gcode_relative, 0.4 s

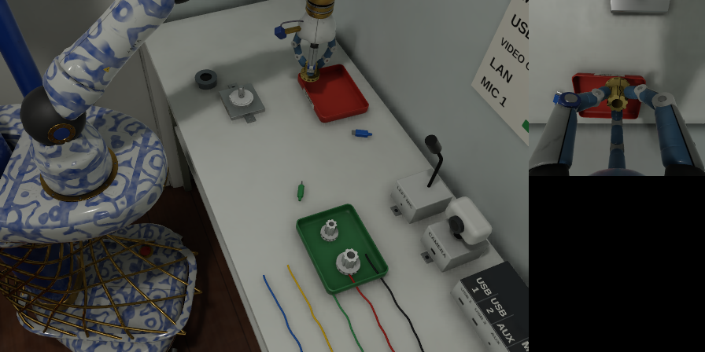R 547 316 105, -2 -1 -100, 8 100 -1, 24, tips 0 -19 146, 18 10 146, -17 10 146. Base. Camera 471 -611 888, -2 60 -80, 100 6 2

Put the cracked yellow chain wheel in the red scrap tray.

G91 G1 X29.1 Y6.5 Z-29.4 A0.0 B0.0 C0.0 S8.7
